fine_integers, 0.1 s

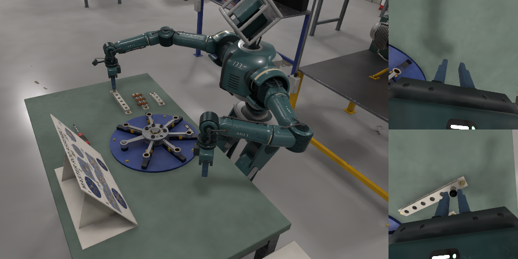R 607 -416 61, 1 0 -100, -9 -100 0, 20. L 406 429 140, 0 0 -100, 42 91 0, 28. Base. Camera 765 1191 955, -30 -74 -60, -94 34 4
60735,-41567,6071,31346,-1370,148,1990,40587,42909,13966,-6723,-30675,24,2765,0,0,0

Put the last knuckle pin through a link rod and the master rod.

60727,-41577,6090,31345,-1371,146,0,40582,42914,13967,-6725,-30694,37,2765,-7,19,-1
